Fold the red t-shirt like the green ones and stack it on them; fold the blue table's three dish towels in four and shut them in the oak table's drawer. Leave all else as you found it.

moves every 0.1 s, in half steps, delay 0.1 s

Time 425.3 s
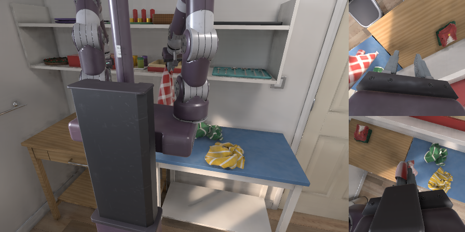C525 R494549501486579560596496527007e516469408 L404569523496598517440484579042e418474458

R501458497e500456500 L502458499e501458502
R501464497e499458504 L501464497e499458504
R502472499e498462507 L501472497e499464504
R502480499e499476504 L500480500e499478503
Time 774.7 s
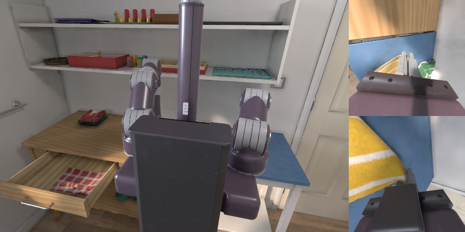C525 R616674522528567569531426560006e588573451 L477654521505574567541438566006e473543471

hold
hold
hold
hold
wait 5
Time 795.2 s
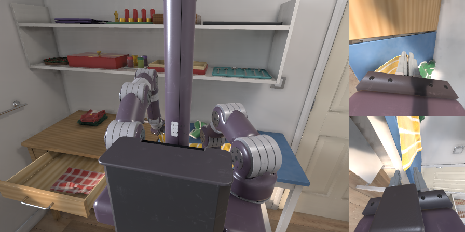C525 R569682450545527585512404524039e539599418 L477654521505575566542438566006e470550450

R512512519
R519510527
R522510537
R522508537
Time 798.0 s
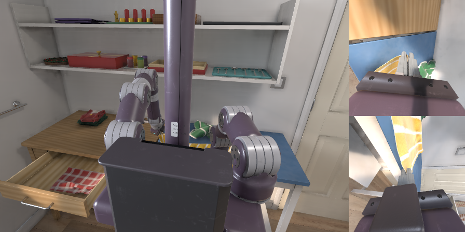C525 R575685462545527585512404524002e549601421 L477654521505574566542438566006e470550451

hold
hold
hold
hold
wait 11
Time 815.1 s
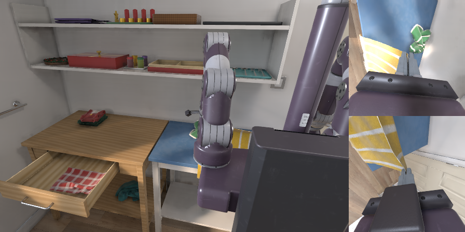C525 R663624460525577559514437576002e640515406 L540623490504577564522437574006e536515432

R507536529501500502500 L509538529
R507534527501500502500 L507536529499500498500
R508534527 L507536527
R509534529 L507536529499502498500
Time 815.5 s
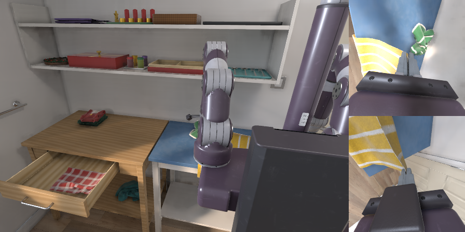C525 R665633468524578558515438577002e644522415 L542633497505578563522438575006e538523442

R508534531500500500500 L508534531
R508532533499500503500 L508532531497500499500
R508530533 L508532531
R510528532 L508530533
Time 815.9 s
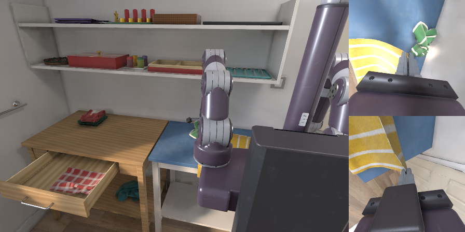C525 R667642476523579557516439577002e646530422 L544642505506579562521439576006e539531449

R508528533500500500500 L510530532
R508528533 L510530532499500498500
R509530535499500503500 L509530535497500499500
R510528537 L508528537
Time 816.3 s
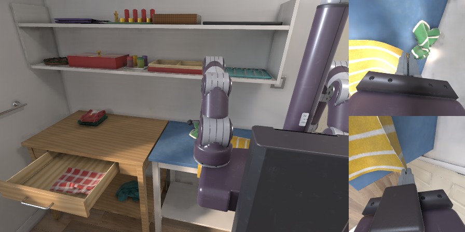C525 R669649483523579557516439578002e648537428 L547649513507579561521439577006e540538455

R510526537 L510526537
R510526537500500500500 L510526537500500500500
R510524537498498501500 L508524537498500501500
R508522539 L508522539
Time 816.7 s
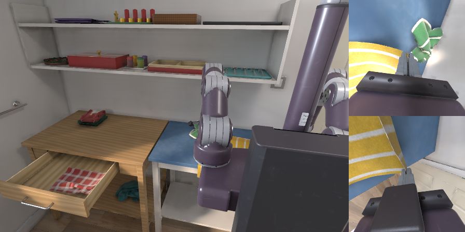C525 R672656492522580556517440578002e649545433 L549656522507580560521440577006e541546460

R508518539501500502500 L510520539499500498500
R511516541501500502500 L510518539499500498500
R511514541 L508514539
R511510541 L509510541
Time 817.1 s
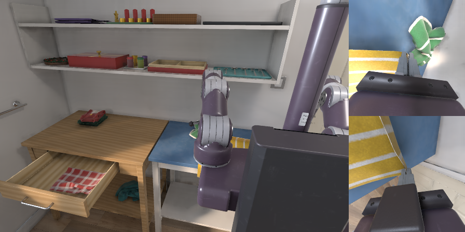C525 R673660500520581556517441579002e650552437 L551660530507581559521441578006e542554464

R511508541 L511510541
R511508541 L511508541
R511506543 L509506541500502500500
R510504539 L508504539
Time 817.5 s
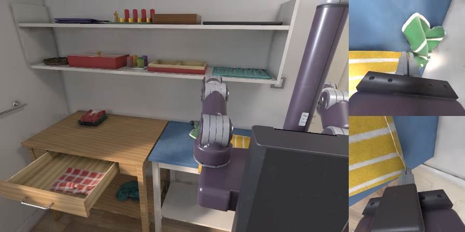C525 R676663511520581555517442579002e651559440 L553664540507581558521442578006e543561466

R505502523 L506502525
hold
R499496498
hold
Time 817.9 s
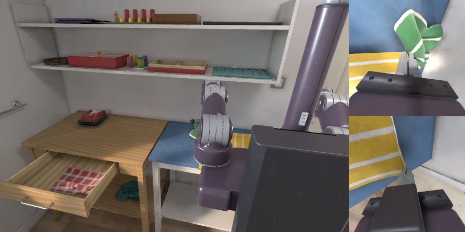C525 R677665517520581556517441579002e651564441 L554665546508581558521442579006e544565468

hold
hold
hold
hold
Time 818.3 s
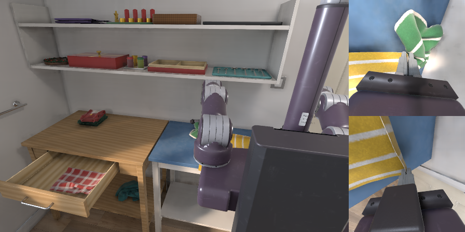C525 R677664516520581556517441579002e651564441 L554665546508581558521442578006e544565468

hold
hold
hold
R502496499 L500494500
R504482505504500499500 L500480506504500499500
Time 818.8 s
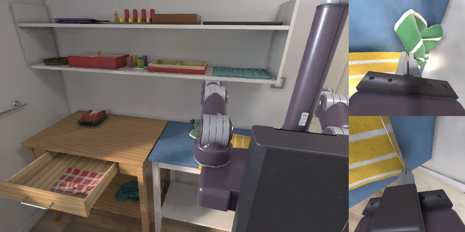C525 R677664516520581556517441579002e651564441 L554665546508581558521442578006e544565468

R504466511508500498500 L502466514508500498500
R505460515508500498500 L503460516510500497500
R505460515508500498500 L505458517510500497500
R505458517510500497500 L505460517510500499500
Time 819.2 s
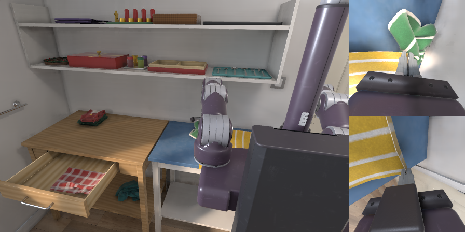C525 R678659519521578559516438577002e651561441 L555659549509578562521438576006e543562467

R503462516510500497500 L505462515510500499500
R503474510 L502476508
hold
R499498498502500499500
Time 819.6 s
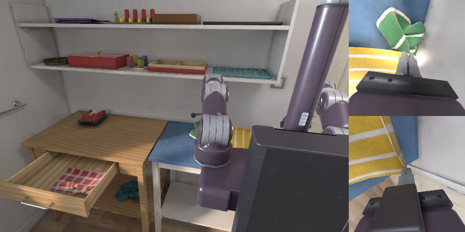C525 R679652523522575563515434573002e650558440 L556652552509574566520433572006e544559466

hold
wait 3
L499496498
R501496496
hold
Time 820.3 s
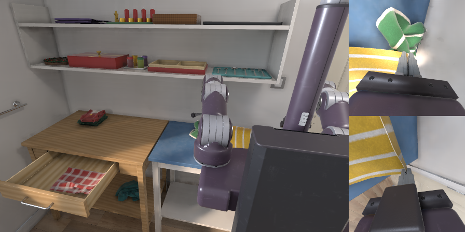C525 R679652523522574563515433573002e650558440 L556652552509574566520433572006e544559466

hold
R499498498
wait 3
R495498477498500501500 L495498477
R492500454 L490498455498500501500
R491500446498500501500 L489498447496500501500
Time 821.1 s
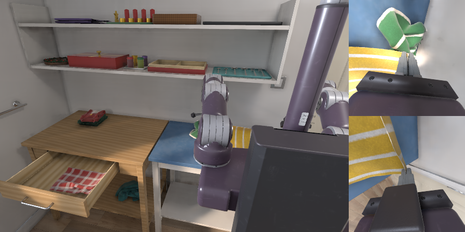C525 R679652522522574563515433573002e650556440 L556652552509574566520433572006e544558466

R489502447 L489502447
R491504451496502499500 L491504451496500501500
R491504452 L489506453
R491506452 L489506453
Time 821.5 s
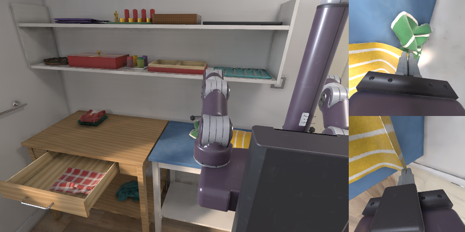C525 R676652511522575562515435574002e650551437 L554652541509576565521435573006e543552463

R491506452 L491506451
R490508455502500499500 L491506452502500499500
R490510455501500497500 L491508452
R491510457501500497500 L489512453502500499500
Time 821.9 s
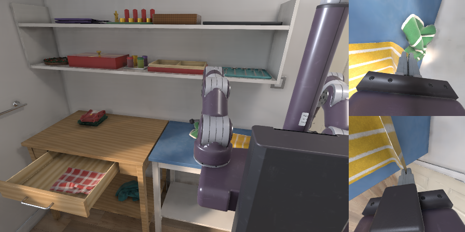C525 R675654501523576561515435575002e650548434 L552654531509576564521435573006e542549461

R491512457501500497500 L490512455
R491514457 L490514455502498499500
R492514456501502497500 L490512455504498499500
R492514456503502497500 L491514452504500501500
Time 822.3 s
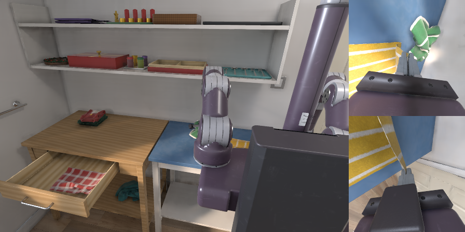C525 R672657491524575562514434574002e650548432 L549657520508575566520434572006e542549459

R492516454505500496500 L491516452504500501500
R491518452505500496500 L491518452506500500500
R492520454505500496500 L491520452506500498500
R492522454505500496500 L491522452506500498500
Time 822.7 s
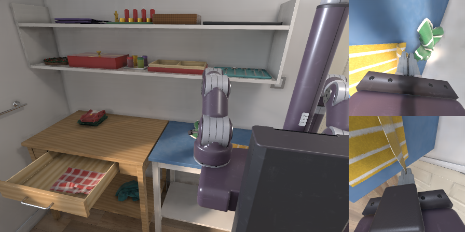C525 R671661481526572564513432572002e651550431 L548660510508572569520431570006e541551459

R492522454505502496500 L491522452506500500500
R490522455505502496500 L491522452506500500500
R491524457505500496500 L490522455506500500500
R491526459505500496500 L491526457506500500500
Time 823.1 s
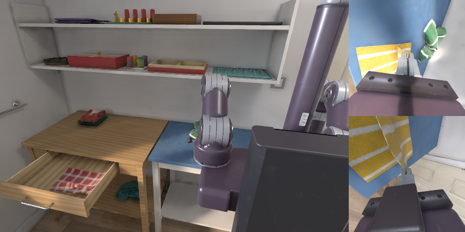C525 R669665472528570566512429570002e652556431 L546665500508569572520428567006e541557459

R492526461505502496500 L491526459
R490528461505502494500 L489528459504498501500e499544511
R490530461505500494500 L490530461506498500500
R490532461e508550504 L492532461506500500500e500532506
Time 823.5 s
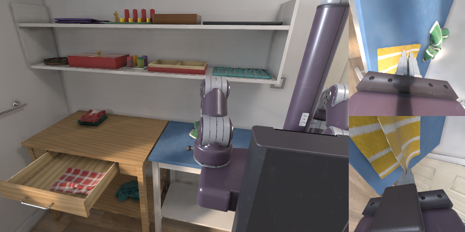C525 R667671464530567568511427567002e653564431 L544670492508567574520426565006e540566460

R491530465503500497500 L491528465
R495518478 L494518475
L497506490502500499500
R499500496 L499500498
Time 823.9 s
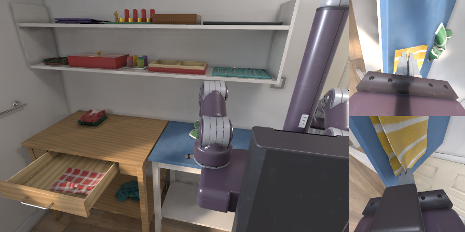C525 R665677457532564570508425566002e654573431 L542677484508565576520424562006e539575460

hold
R499498498
hold
hold
L500500500
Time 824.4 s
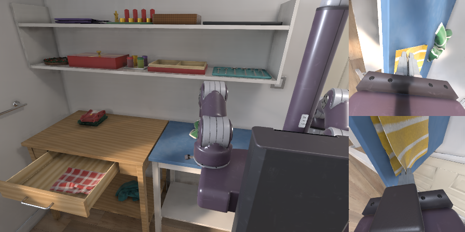C525 R665677456532564569508425566002e654573431 L542677484508564576520424562006e539575460

hold
hold
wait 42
R499498498502500499515 L499496498500500500505
R500496500502500499521 L499496498500500500516
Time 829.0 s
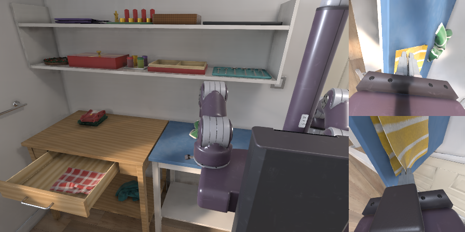C525 R665677456532564569508425566002e654573431 L542678484508564576520424562006e539575460

R499494498 L499494498
R499492496 L499492496500500500503
R499490484498502501500 L493490485
R499486471496502499505 L488486475499498503503
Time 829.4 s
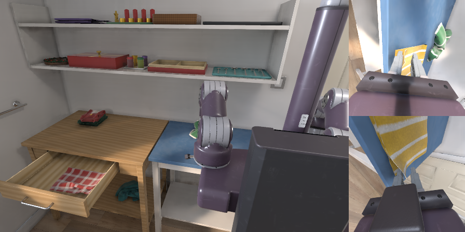C525 R665676456532564570508425565023e654573431 L542676484508565576520424562025e539574460

R496482461494502500500 L485482465495498504500
R496478459494502500505 L486478462493498504504
R497468470489500504500 L490468474489500504500
R496458482482500508505 L494458487482500502505
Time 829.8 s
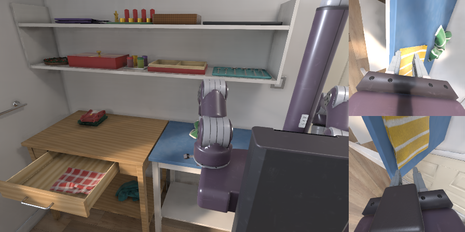C525 R665672448533568566510428569033e655568429 L539672477505568573521428566032e538571459

R497448490480500509500 L498446494478500503500
R498442492482500510500 L499442496478500503500
R498460494487500506500 L499460496
R499484498 L499484498496500499500
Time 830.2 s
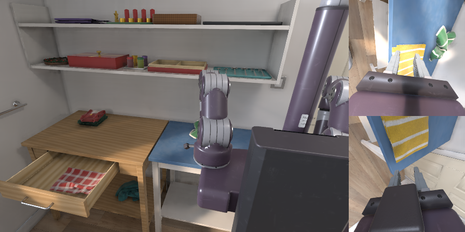C525 R664661446528578556514439578038e655550426 L539661475504578562522438576037e537552456

hold
R501498502
R498496501499502503500 L503498501498502501503
R485490505496508514500 L512490513491508505500
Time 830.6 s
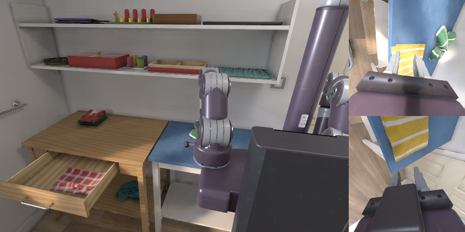C525 R664661446528579555514440579038e654547425 L539661475504579562522439576037e537549455

R469486510491514526503 L524484528486516509500
R463484516488518529500 L532482536482520510500
R461484517486520528504 L533484538480522509503
R461486517486522528500 L534486535480522509500
